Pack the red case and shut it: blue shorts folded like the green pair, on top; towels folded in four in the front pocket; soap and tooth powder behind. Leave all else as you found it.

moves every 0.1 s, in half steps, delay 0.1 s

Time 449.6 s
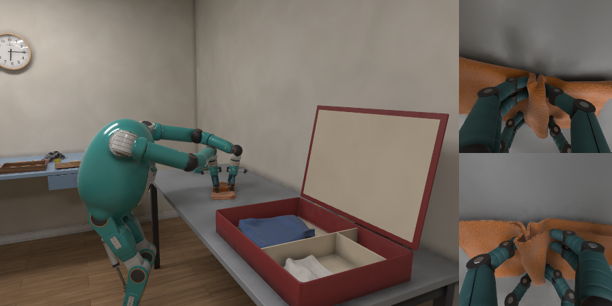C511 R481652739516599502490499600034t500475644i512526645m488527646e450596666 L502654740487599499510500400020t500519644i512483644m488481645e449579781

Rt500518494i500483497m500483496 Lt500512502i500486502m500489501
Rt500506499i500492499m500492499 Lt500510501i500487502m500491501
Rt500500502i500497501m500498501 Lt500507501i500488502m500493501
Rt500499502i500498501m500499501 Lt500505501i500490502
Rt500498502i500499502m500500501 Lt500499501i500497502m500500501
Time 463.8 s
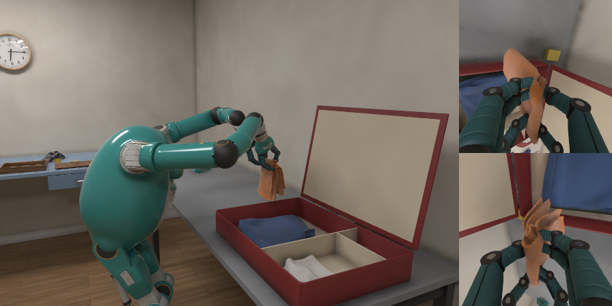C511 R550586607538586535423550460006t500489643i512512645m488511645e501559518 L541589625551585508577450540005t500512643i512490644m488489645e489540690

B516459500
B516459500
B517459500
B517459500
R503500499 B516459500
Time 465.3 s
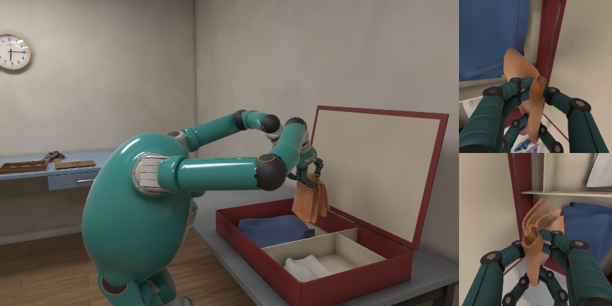C511 R579586545538586535423550460006t500489643i512512645m488511645e530559456 L570589564551585508577450540005t500512643i512490644m488489645e518540628

B513468500
B512470500
B512471500
B511473500
B511474500
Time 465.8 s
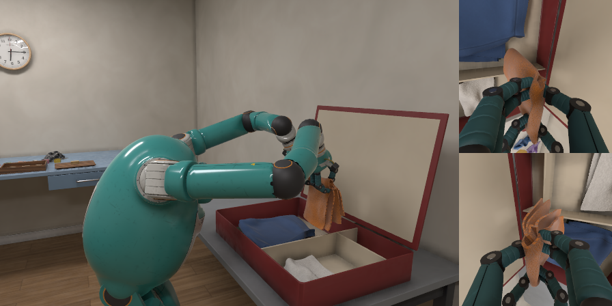C511 R587586529538586535423550460006t500489643i512512645m488511645e537559441 L578589547551585508577450540005t500512643i512490644m488489645e526540612

B510475499
B509476500
B509478500
B508480500
B507482500
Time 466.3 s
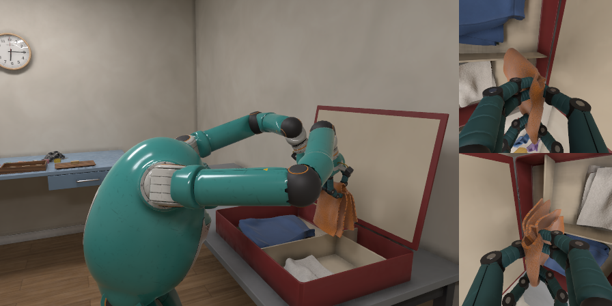C511 R593586516538586535423550460006t500489643i512512645m488511645e543559428 L584589535551585508577450540005t500512643i512490644m488489645e531540600

B507484500
B506485500
B505487500
B505489500
B504491500
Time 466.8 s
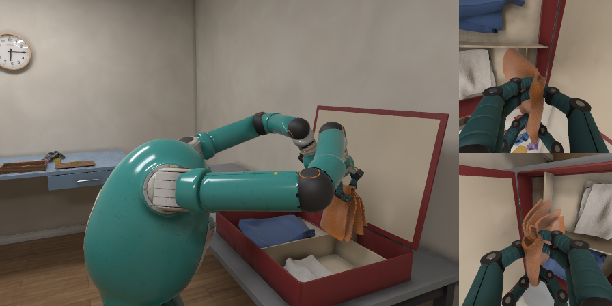C511 R596587508538586535423550460006t500489643i512512645m488511645e546559421 L588589527551585508577450540005t500512643i512490644m488489645e535540593

B503492500
B502494500
B502496500
hold
hold
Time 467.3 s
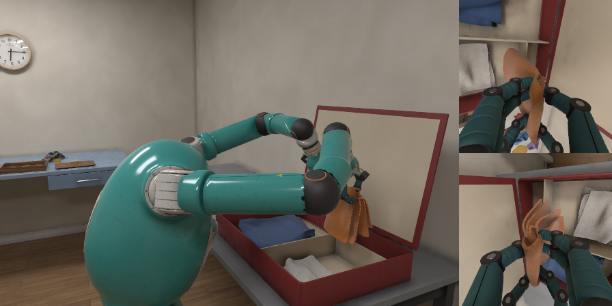C511 R598586505538586535423550460006t500489643i512512645m488511645e548559418 L589589523551585508577450540005t500512643i512490644m488489645e536540590

hold
hold
hold
hold
hold
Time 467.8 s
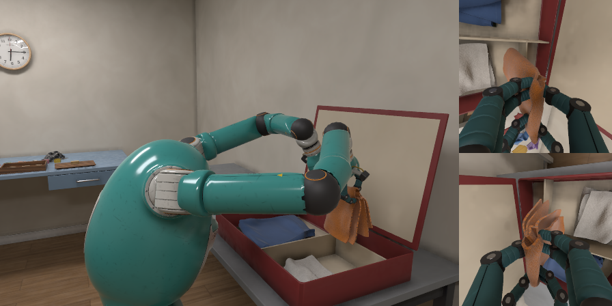C511 R598586505538586535423550460006t500489643i512512645m488511645e548559418 L589589524551585508577450540005t500512643i512490644m488489645e536540590

R500500500500500500500 L500500500
hold
hold
hold
hold
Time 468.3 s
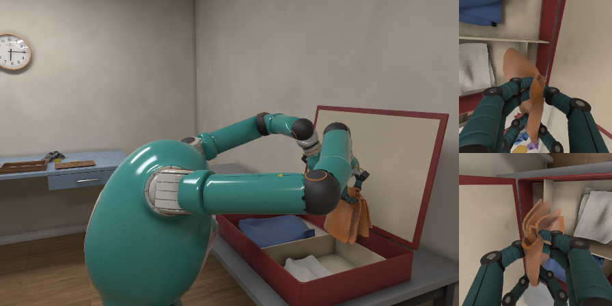C511 R598587505538586535423550460006t500489643i512512645m488511645e548559418 L589589524551585508577450539005t500512643i512490644m488489645e536540590

hold
hold
hold
hold
hold
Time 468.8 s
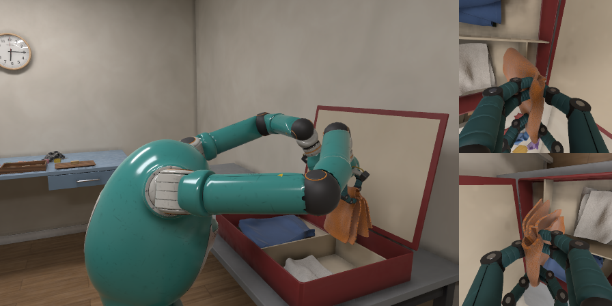C511 R598587505538586535423550461006t500489643i512512645m488511645e548559418 L589589524551586508577450539005t500512643i512490644m488489645e536540590

R522504506499500497500 L520504509501498498500
R543510513501498494500 L541510517503498495500
R553514516503498495500 L551514520503500495500
R551514515503500495500 L551514520503500495500
R549512514502500492500 L549512519504500493500
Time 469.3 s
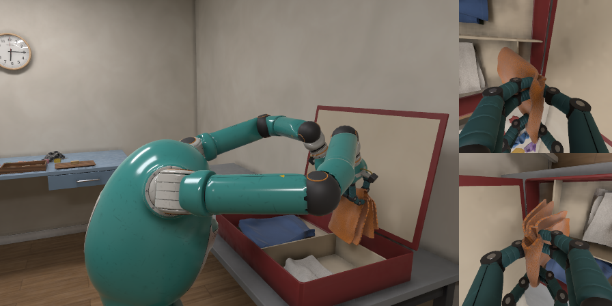C511 R608589508540584536425553461006t500489643i512512645m488510645e550561424 L599591527554584510575447539005t500512643i512490644m488489645e537543590

R552512514503500490500 L549512519504500493500
R552512514502500492500 L552512518502500492500
R549516514502500492500m500484493 L549514519502498492500
R532524509502500492500 L531524513504498493500
R513534501502500492500 L512534507504500493500
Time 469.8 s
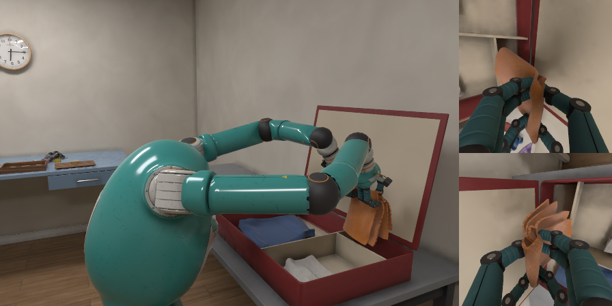C511 R620593512545580538428558462005t500488643i512512645m488510645e551564430 L612595531559580513572441537005t500512643i512490644m488490645e539547588

R504538498504500493500 L503540502504500493500
R503540499504500493500 L502540504503498495500
R504542498501500494500 L502540504501500494500
R501538498501500494500t500522488 L501540503501500494500e501512503
R487532490503500495500 L486532497503498495500e502510501
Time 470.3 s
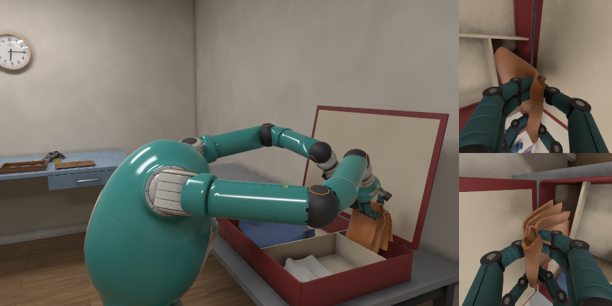C511 R621603513550577540431563464005t500488644i512512645m488510645e550571428 L612605531563576514569437536005t500512643i512490644m488490644e540552588

R469524482503500495500 L470524488e502504497
R462524478 L462524483502500497500e502510501
R462518478500500496500 L462520483502500497500e502506497
R462524478 L461526484502500497500
R462522478501498498500 L462522483
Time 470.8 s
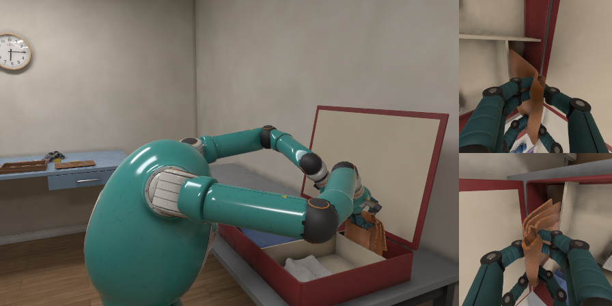C511 R612609508552575541433566465006t500488644i512512645m488510645e547575418 L603611527566574515567434535005t500512644i512491644m488490644e541554588

R460524477501498498500 L460524482
R459522479 L460524482
R461522480 L462524483
R461524480 L461524484
R461524480 L462524483
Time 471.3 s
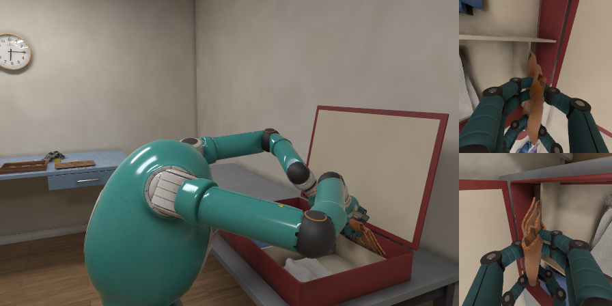C511 R601615503553574542434567465005t500488644i512512645m488510645e543579409 L593617522566574515566434535005t500512644i512491644m488490644e542557585

R461524480 L462524483
R464526479499500502500 L463526484
R465526480 L465526485
R464526482499500502500 L465526485501498503500e506510481
R464528482498500503500e485504478 L466528483500498504500
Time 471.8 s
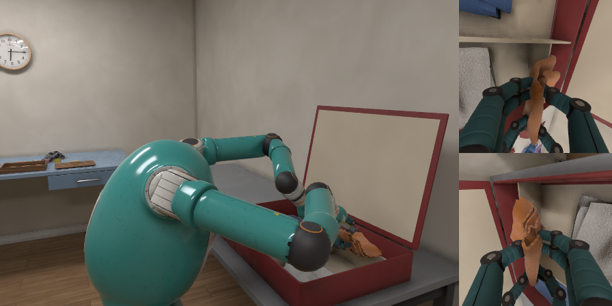C511 R592622499552575542433566465005t500488644i512512645m488510645e539582402 L583624518565574515567434535005t500512644i512491644m488490644e543561581

R465528480498500503500 L466528483
R465526480498500503500 L465528485498500503500
R464528482496500507500 L467528486496500507500
R468526484494500510500 L469528485494500510500
R470528483493500512500 L471528486495500513500
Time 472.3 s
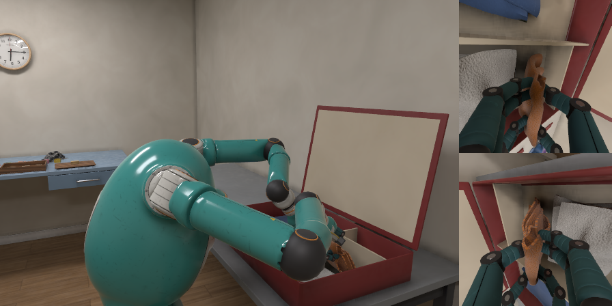C511 R582629494548579539429561464006t500488644i512512645m488510645e536583398 L573632513561578513570439536005t500512643i512490644m488490644e544566577

R471526486493498512500 L472526489495500513500
R483516490i500482492 L482518492
R493506496498500503500
hold
R500500500500500500500
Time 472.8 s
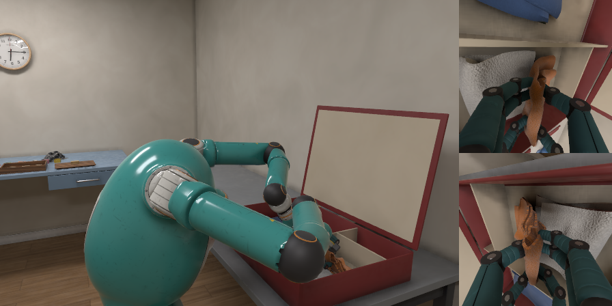C511 R578633492543583537426555462005t500488644i512512645m488510645e535584398 L569635511557582511574444537005t500512643i512490644m488490644e544569577

hold
L499500502499500502500
R499506497497500505500 L497506501496500507500
R498512496494500510500 L498512499493498512500
R495514497494500515500m500483492 L498514499492498514500m500516493
R495514497494500515500 L496516500492500514500
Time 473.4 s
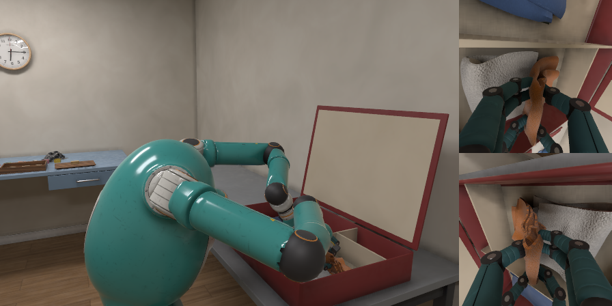C511 R578635492539585535423551461005t500489643i512512645m488510645e536583399 L569637511551585509577450539005t500512643i512490644m488490645e544570579

R495516497492500514500 L496516500492500514500i500516493
R497514498493500512500 L497514498493500512500
R499508497495498509500 L498510499495500509500
R499502497
hold
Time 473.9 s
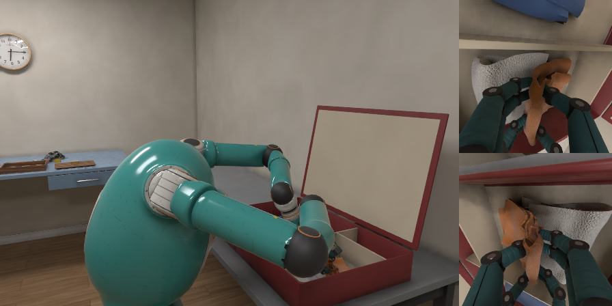C511 R577638491529591531419540458005t500489643i512512645m488511645e538583401 L568641510543590504582460541005t500512643i512490644m488489645e543572581

hold
R500500500499500502500t500521489i500482492m500483492 L499500502499498502500t500479489
R500500500499500506500t500520490m500484493 L501500503499498506500i500515493m500516493
R500498500498500508500t500514493i500487495m500489495 L502500501498500508500t500485493i500511496m500511495
R503498499496500507500t500501499i500498499m500500499 L502498501496500507500t500498499i500499500m500500499
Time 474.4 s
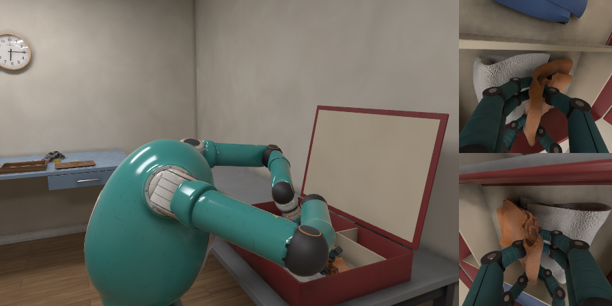C511 R577638491526592530418538458006t500489643i512513646m488511646e539582402 L568641511540592504583462542005t500511643i512490645m488489645e543572582

R503498499496500507500t500490502i500507501m500509501 L501498503496500507500t500509502i500491502m500491501
R500500500496500507500m500507501 L501498503495500509500e499494509
R500498500496500507500t500486502i500512501m500513501 L500500500495500509500t500515502i500487501m500487501e499494506
R499498502498500508500t500492501i500506500m500506500 L501500498496500507500t500509501i500494500m500495501
R502498501498500508500t500492500i500508500m500508500 L501496498496500507500t500508500i500492500m500493500
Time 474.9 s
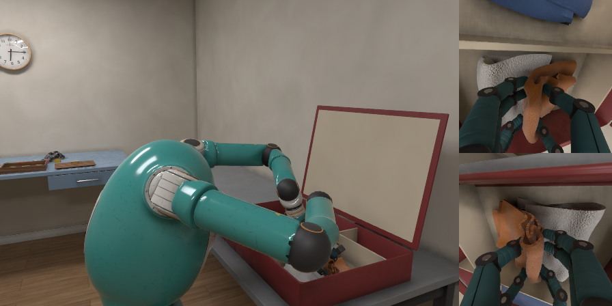C511 R577638491520594526415530456030t500476646i512523647m488522647e540581405 L568640511533594500585470543030t500524646i512478647m488477647e542571584

R500502500495500509500t500497500i500503500m500503500 L500500500495500509500t500503500i500496500
R502498501495500509500t500495500i500506500m500506500 L500498500495500509500t500505500i500494500m500494500
R501498503496500507500t500497500i500504500 L502498501495500509500t500503500
R500498500496500507500t500495500i500506500m500506500 L500500500495500509500t500505500i500495500m500494500
R500498500495500509500t500497500i500503500 L500500500496500507500m500496500
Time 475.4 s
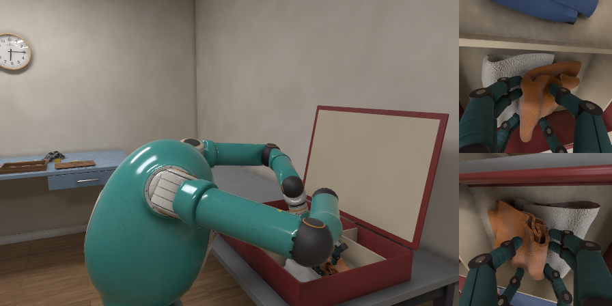C511 R577638492513596523413523456044t500469646i512530647m488530647e542581408 L568640511526596497587478544044t500531646i512470647m488470647e542571586

R500498500497500510500t500495500i500505500m500505500 L500498500496500507500t500505500i500495500m500494500
R500496500498500508500 L500496500497500510500m500497500
R500484500496500507500t500496500i500504500m500504500 L500484500498500508500t500504500i500496500m500496500
R500472500497500505500t500497500i500503500m500503500 L498470499497500505500t500504500i500496500m500497500
R498464499497500505500t500497500i500503500m500503500 L497464498497500505500
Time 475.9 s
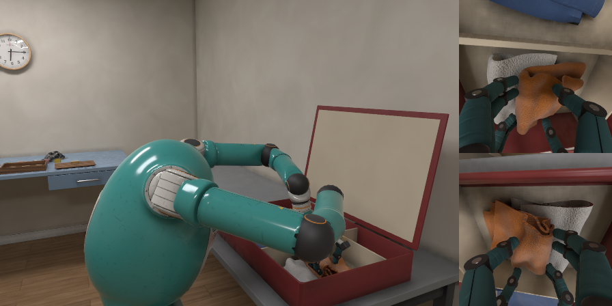C511 R577635491506598520412514455055t500463646i512536647m488536647e544579410 L568638511519598494588486545056t500537646i512464647m488464647e542570587

R498464499497500505500t500497500i500503500m500503500 L497464498497500505500i500497500m500497500
R498464499497500505500 L498464499497500505500m500498500
R500462500497500505500t500501500i500500499m500499500 L498462499497500505500t500499500i500501500m500501500
R505452503t500501500i500499500m500499500 L505452503i500501500m500501500
R513444505500500500500 L513442505500500500500
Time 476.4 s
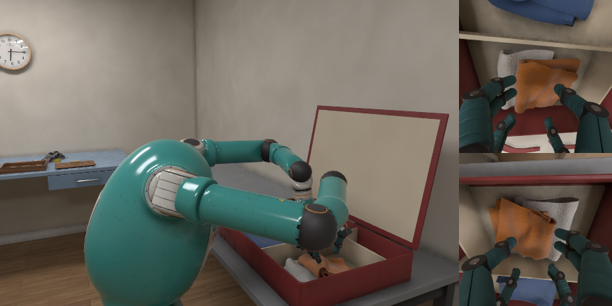C511 R576625491501598517411509455060t500461646i512538647m488538647e545573412 L567628510515599491589491545060t500539646i512462647m488462647e541565588

R518438508502500497500t500506499i500496499m500496499 L517438507502500497500t500495499i500504499m500504499
R517438510t500503500i500497500m500497500 L517438507t500497500i500503500m500503500
R516438509501500498500t500508499i500494499m500494499e506464513 L516438509501500498500t500492499i500506500m500506500
R518438508502500497500t500501500i500498500m500498500e505462512 L516438509502500497500t500499500i500502500m500502500e497460498
R518438508502500497500t500506500i500496500m500496500 L516438509t500494500i500504500m500504500e495458497
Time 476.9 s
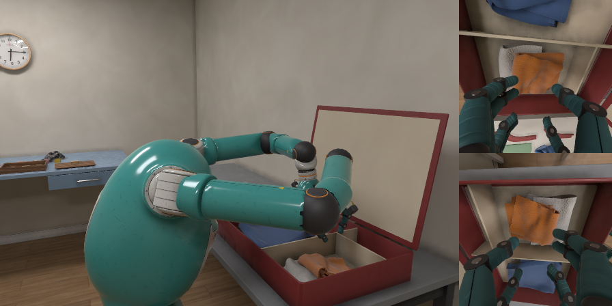C511 R580609493503598519412512455049t500467645i512533646m488533646e547564416 L572611512517598492589488545049t500533645i512467646m488467646e541556589

R516442509502500497500t500499501i500500501m500500501 L515440506502500497500t500502500i500500501m500500501
R509466505 L510466503i500499500m500499500
Rt500497500m500501500 L503490502t500503500i500499500m500499500
R502498501
hold
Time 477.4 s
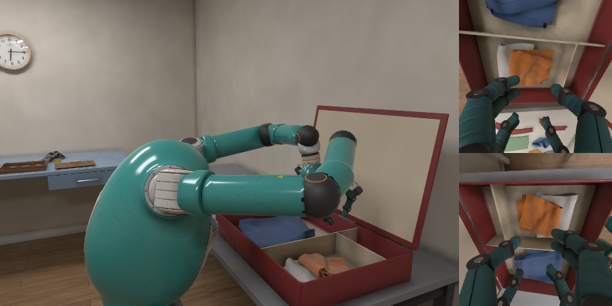C511 R583599494505598520412514455049t500466646i512533647m488533647e547560418 L574601514519598494588486545050t500534645i512467647m488467647e540551588

R499500497500502500500 L501500498500502500500i500501500
R493502484504508498500 L506506501503516502500t500496500i500503500m500503500
R485502470506514494500 L511514501505528503500t500498500i500502500m500502500
R481502464506516494500 L512516502507534504500t500495499i500504499m500505499
R481502464507518495500 L512516502507536504500t500500501i500501500m500501500
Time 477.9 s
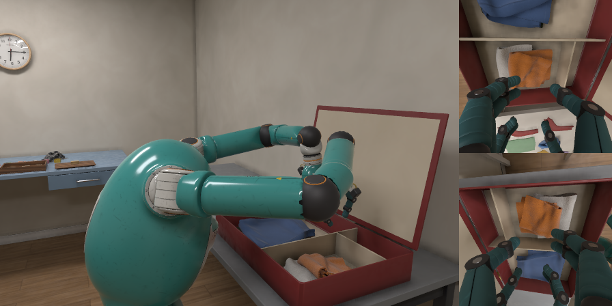C511 R581599490509597522409517462050t500466645i512533647m488533646e544561410 L576603514516598494594486532046t500532645i512469647m488469647e540553587

R480502466507518495500 L514516503507536504500
R480502466507518495500 L514516503507534504500t500500501m500500501
R481502464506516494500 L512516502505534503500i500501500
R483502465506516494500 L512518502505536503500i500501500m500501500
R482502467507518495500 L514516503507536504500i500502500m500501500
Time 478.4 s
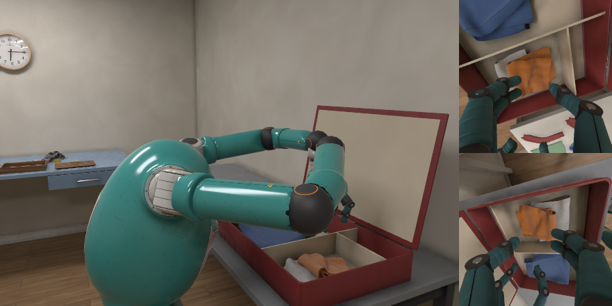C511 R576600481519595526406525478050t500466645i512533647m488533646e537561397 L579607515511599495599489499044t500531646i512470647m488470647e542555585

R480502466507518495500 L514516503507534504500t500499500i500501500
R481502464507518495500 L512516502507534504500t500495499i500503500m500504499
R482502467507516495500 L512516502508536502500t500498500i500502500m500502500
R487502474506512497500 L512514502506536501500t500495499i500504499m500504499
R493502484507510500500 L512516502505534503500t500499500i500501500m500501500
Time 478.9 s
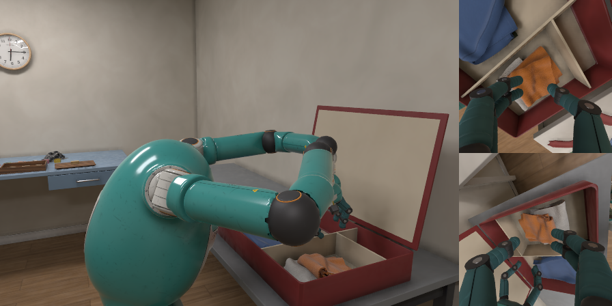C511 R571600472528592529405530495050t500466645i512533647m488533646e527561386 L583612516507600499593493465038t500528646i512473647m488473647e543557581

R495502488509508501500 L514516503507534504500i500501500
R497504489509506501500 L514518503507534504500t500501500
R496504486507506500500 L512524500503534502500
R495504488509508501500 L509532501501534503500
R495502488510508499500 L510534503499536502500
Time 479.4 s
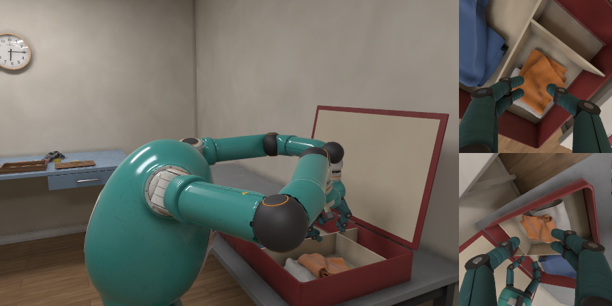C511 R570601469530589533405531505050t500466645i512533647m488533646e521561381 L586617516504600502578498437036t500527645i512474646m488474646e544561578

R495504488510506499500 L511534501499536502500
R495502488509506501500 L511534501499534502500
R496502486509508501500 L509534501501534503500
R495504488509508501500 L508534502501534503500
R495504488507506500500 L509536501499534502500
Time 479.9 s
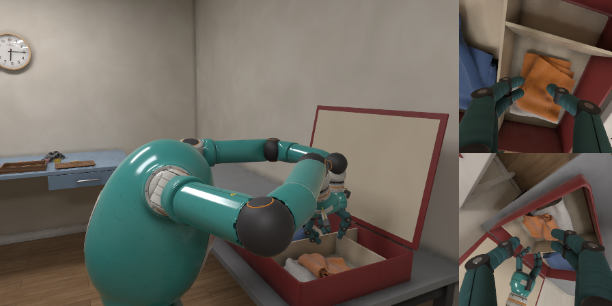C511 R569602466533586539406530514050t500466645i512533647m488533646e515560376 L589627516502600501553500415036t500527645i512474646m488474646e544566577

R495504488507506500500 L511534501499534502500
R495502488510508499500 L511534501499534502500
R495504488510508499500 L511534501499534502500
R497504489509506501500 L508532502499532502500
R498502492 L504520500500520500500
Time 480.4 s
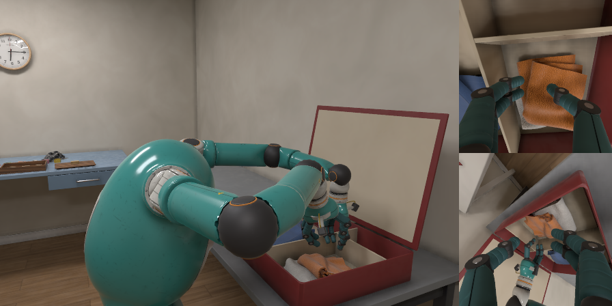C511 R568603463537582543407529523050t500466645i512533647m488533646e508558373 L591636517500600500523500403036t500527645i512474646m488474646e544571575

hold
hold
L501500503500500500500
hold
L500500500
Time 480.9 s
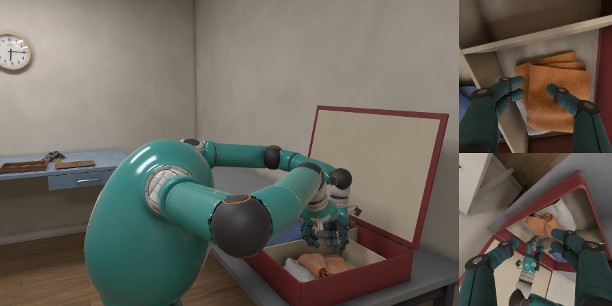C511 R568603462537582544407529524050t500466645i512533647m488533646e507558372 L592638517500600500517500402036t500527645i512474646m488474646e544572575

L500502500
L501512498
L503526499
L504532500
L504530500
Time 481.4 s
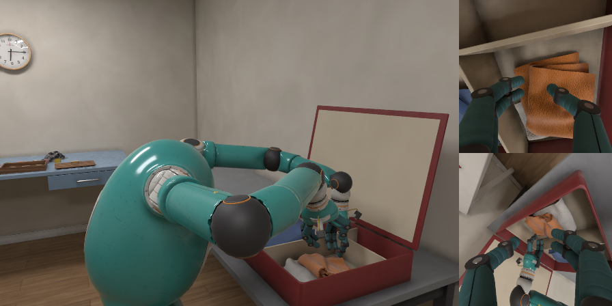C511 R568603462537582544407529524050t500466645i512533647m488533646e507558372 L592642517500600500518500402036t500527645i512474646m488474646e544574574

L502524501
L500520500
L500516500
L500512500
L500506500
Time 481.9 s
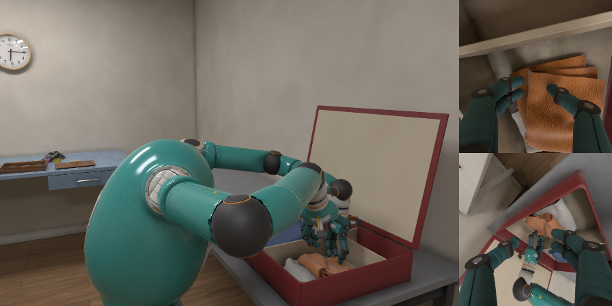C511 R568603462537582544407529524050t500466645i512533647m488533646e507558372 L592647517500600500517500402036t500527645i512474646m488474646e544577573

hold
L500502500
Lt500495499i500504499m500504499
Lt500498500i500502500m500502500
Lt500493498i500505499m500506499
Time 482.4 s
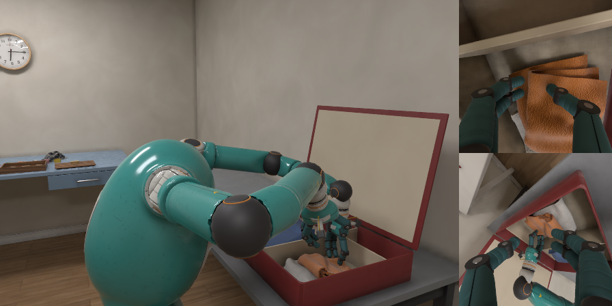C511 R568603462537582544407529524050t500466645i512533647m488533646e507558372 L592648517500600500517500402031t500524645i512476646m488476646e544577573

Lt500499501i500502501m500502501
Lt500496500i500503500m500503500
Lt500490497i500508498m500507498
Lt500498500i500502500m500502500
Lt500491497i500507498m500508498
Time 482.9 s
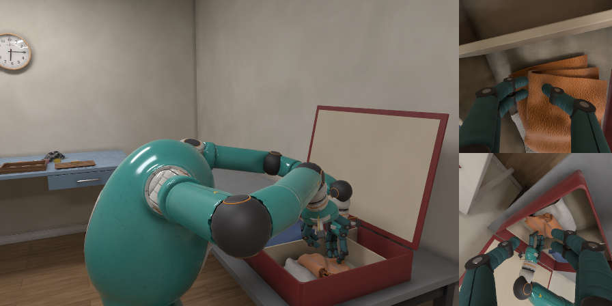C511 R568603462537582544407529524050t500466645i512533647m488533646e507558372 L592648517500600500517500402017t500516643i512483645m488482645e544577573

Lt500484494i500513496m500514496
Lt500479490i500518493m500518493
Lt500484492i500515494m500515494
Lt500493498i500508498m500508498
Lt500498501i500503501m500504500
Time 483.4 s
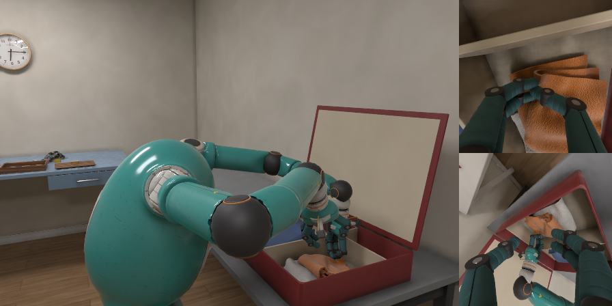C511 R568603462537582544407529524050t500466645i512533647m488533646e507558372 L592648517500600500517500402000t500500638i512497641m488495642e544577573

hold
Lt500498501
Lt500497500i500504499m500505499
Lm500506498
Lt500494497i500507497m500509497
Lt500487493i500513494m500514494
Lt500486492m500515493
Li500513494
L500498500t500486492m500514493
L499492502i500513493m500514493
L499486502500498500500i500513493m500515493
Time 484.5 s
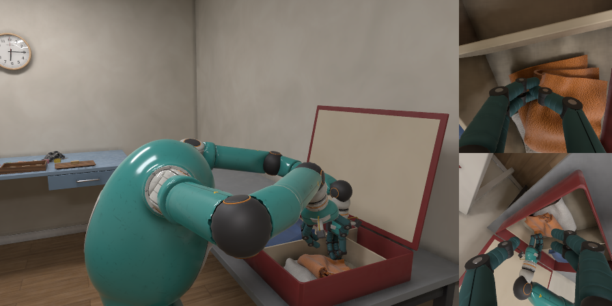C511 R568603462537582544407529524050t500466645i512533647m488533646e507558372 L592647517500600500517500402000t500499640i512498644m488497644e544577573

L499484502500496500500i500514493
L499484502500496500500t500486491m500515492
L499484502m500515492
L499486502500498500500t500485491
L499492502
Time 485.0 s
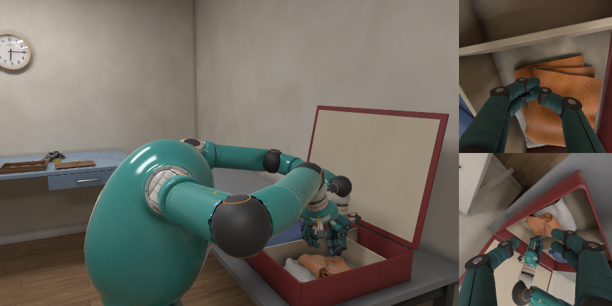C511 R568603462537582544407529524050t500466645i512533647m488533646e507558372 L592643518500600500520500402000t500499640i512499644m488498644e544574574

Lm500515492
L500500500t500486491
Lt500492495i500508496m500510496
Lt500494496i500506497m500508496
L500500500498500499500t500501499i500501499m500502498
L501500498497502498500t500512503i500491502m500492501
Lt500517504i500487503m500488502
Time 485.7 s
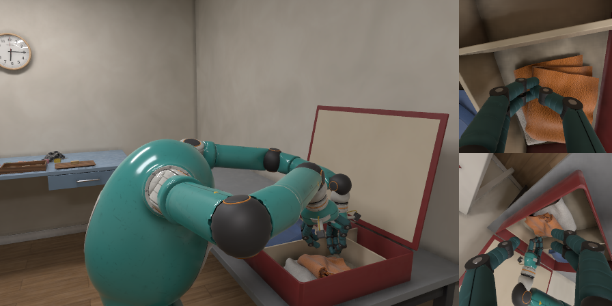C511 R568603462537582544407529524050t500466645i512533647m488533646e507558372 L592643518501600499520499402000t500502641i512496644m488495645e544574575

L503502499498502499500t500516504i500487503m500488503
L503502499497500498500t500512502i500490501m500490501
L502502501497500498500t500508501i500492500m500492500
L500500500497502498500
L501500498t500506500i500494500m500494500
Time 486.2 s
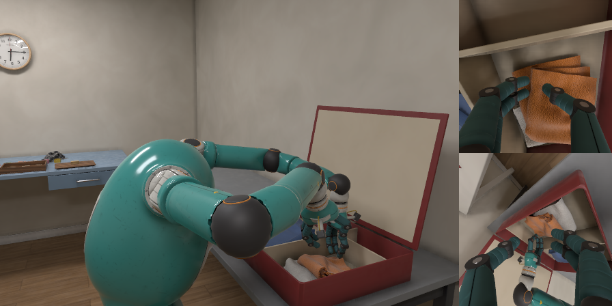C511 R568603462537582544407529524050t500466645i512533647m488533646e507558372 L593643517502600496519496402024t500521645i512481647m488480646e544575577

L501500498498502499500t500504500
L501502498497502498500t500505500i500494500m500494500
Li500496500m500497500
L503500499497500498500t500505501i500495500m500495500
hold
